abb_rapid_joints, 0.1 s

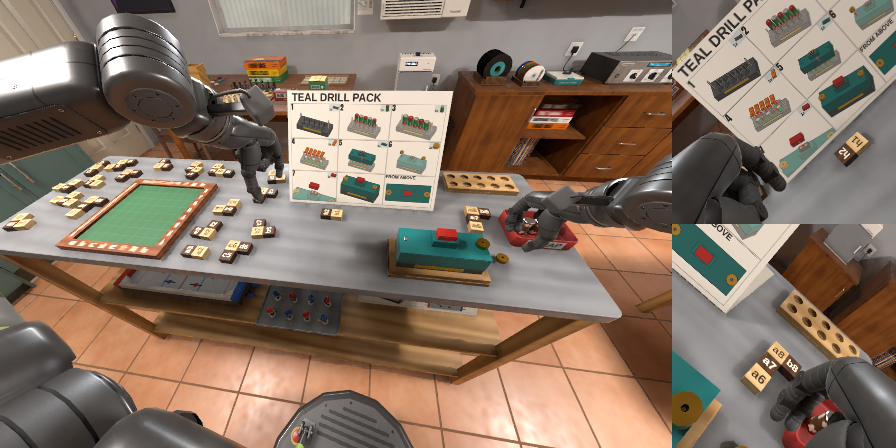R joints 130 55 -123 112 79 -51 47, 523 -229 59, 0 -1 -100, 97 26 0, 36, tips 15 21 124, 24 72 125, 7 72 125, -10 40 66, -22 39 60. L joints 150 67 -116 127 88 -77 58, 420 261 171, 0 0 -100, -100 0 0, 39, tips 15 -9 124, 15 -83 125, 7 -43 74, -10 -40 66, -22 -39 60. Torso joints 214. Base. Head 18 40. Camera 132 26 419, 64 24 -73, 31 -95 -4
T_ROB_R: MoveAbsJ [130.2,55.2,-123.5,111.8,78.5,-50.5,46.7], vmax, fine, tool0;
T_ROB_R: g_MoveTo 36.2;
T_ROB_R: Set_thumb [15.0,21.0,124.1];
T_ROB_R: Set_index [23.9,72.0,125.2];
T_ROB_R: Set_middle [6.6,72.4,125.3];
T_ROB_R: Set_ring [-10.1,40.2,66.0];
T_ROB_R: Set_little [-21.7,38.8,59.6];
T_ROB_L: MoveAbsJ [150.1,67.0,-116.3,126.8,88.4,-77.2,58.5], vmax, fine, tool0;
T_ROB_L: g_MoveTo 38.8;
T_ROB_L: Set_thumb [14.9,-9.5,124.5];
T_ROB_L: Set_index [15.0,-83.5,125.2];
T_ROB_L: Set_middle [6.6,-43.1,73.6];
T_ROB_L: Set_ring [-10.2,-40.1,65.8];
T_ROB_L: Set_little [-21.6,-38.6,59.8];
Set_torso [214.2];
Set_base [0.0,0.0,0.0];
Set_head [18.0,40.1];

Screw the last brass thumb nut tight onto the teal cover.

T_ROB_R: MoveAbsJ [126.2,57.7,-122.3,108.7,86.7,-44.2,26.0], vmax, fine, tool0;
T_ROB_R: Set_thumb [15.2,21.3,124.1];
T_ROB_R: Set_index [24.3,72.1,125.2];
T_ROB_R: Set_middle [6.6,73.0,125.0];
T_ROB_R: Set_ring [-10.2,40.2,65.3];
T_ROB_R: Set_little [-21.2,39.3,59.2];
T_ROB_L: g_MoveTo 39.2;
T_ROB_L: Set_thumb [14.9,-9.9,124.5];
T_ROB_L: Set_index [15.0,-82.9,125.2];
T_ROB_L: Set_middle [6.6,-43.6,73.4];
T_ROB_L: Set_ring [-10.3,-40.1,65.7];
T_ROB_L: Set_little [-21.4,-38.6,59.9];
Set_base [0.1,0.0,0.0];
